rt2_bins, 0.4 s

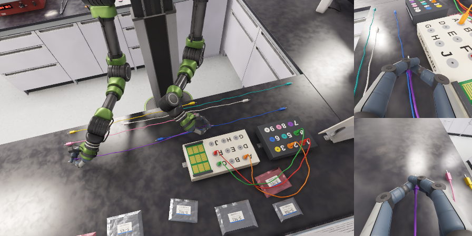R 560 -539 65, -4 -81 -59, -98 -7 16, 0, tips 0 -3 143, 12 -1 144, -12 16 148. L 557 115 66, 14 80 -58, 95 -28 -16, 0, tips 0 1 142, 12 4 143, -12 -18 147. Base. Camera 975 -89 920, -51 7 -86, 24 97 -6

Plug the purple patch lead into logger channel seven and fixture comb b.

0 136 133 178 156 109 101 255 128 123 132 128 133 131 128 133 131 135 123 179 99 114 156 255 128 128 128 128 128 128 128 128 128 128 128 128
